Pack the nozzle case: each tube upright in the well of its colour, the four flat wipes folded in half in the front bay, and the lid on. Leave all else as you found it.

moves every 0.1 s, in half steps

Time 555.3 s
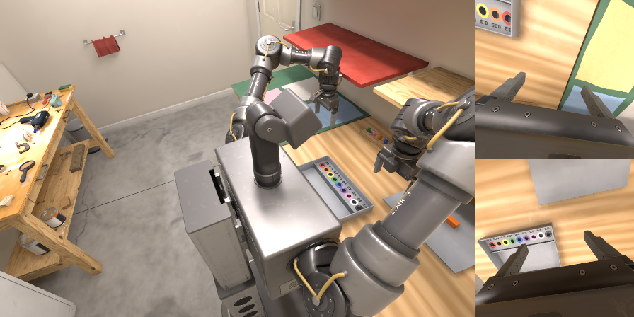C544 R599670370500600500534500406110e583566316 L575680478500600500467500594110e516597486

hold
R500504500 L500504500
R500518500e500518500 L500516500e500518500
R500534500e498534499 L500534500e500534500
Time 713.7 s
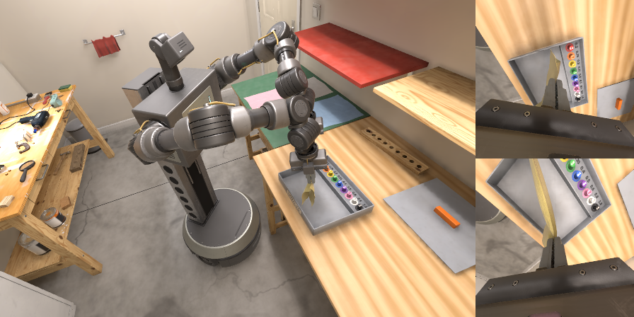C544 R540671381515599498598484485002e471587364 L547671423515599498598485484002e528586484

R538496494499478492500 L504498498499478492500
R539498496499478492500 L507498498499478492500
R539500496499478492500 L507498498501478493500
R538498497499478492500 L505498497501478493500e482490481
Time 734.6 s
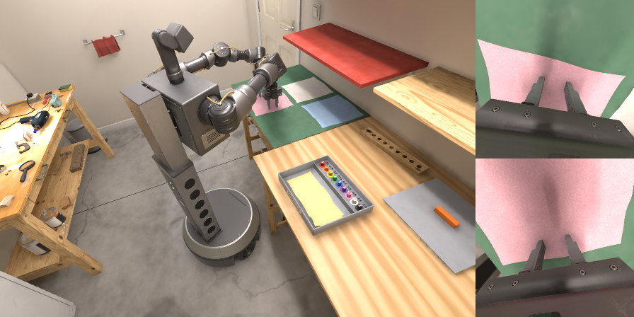C544 R523717572500600500596500528040e522624514 L511717613500600500596500529040e456629588

hold
R500506500 L500504500
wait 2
R500504500500500500490 L500504500500500500490
R500504500500500500490 L500506500500500500490
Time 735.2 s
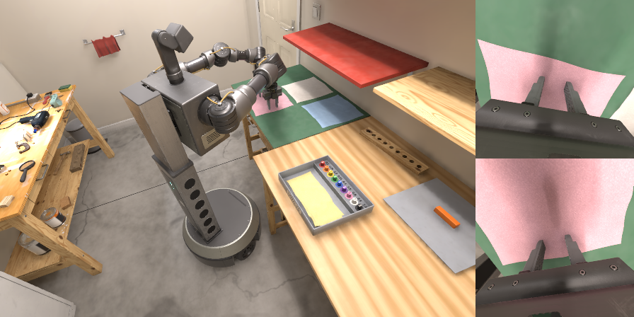C544 R523717572500600500596500528037e522624514 L511717613500600500596500529040e456629588

R500504500501500498490 L500506500500500500490
R500504500501500498490 L500504500500500500490
R501504498500500500490 L503504500500500500490
R503504500500500500490 L503504500500500500490
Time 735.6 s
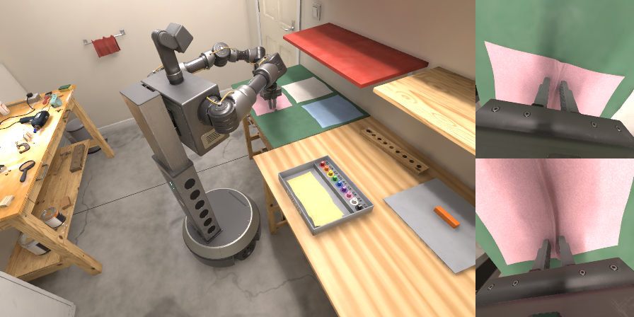C544 R522717572500600501596500529018e522624514 L511717612500600500596500529020e456629588

R503504500500500500491 L503506500500500500490
R503504500500500500494 L502506501500500500494
L502504501498500499494
hold
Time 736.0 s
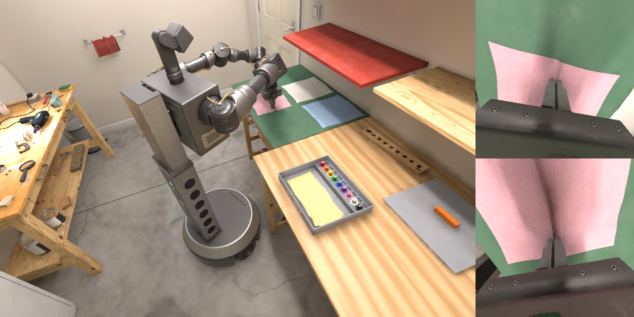C544 R522717572500600501596500529002e523624514 L511717612500600500596500529002e456629588

L500506500500500500500
hold
L500504500
R502506501
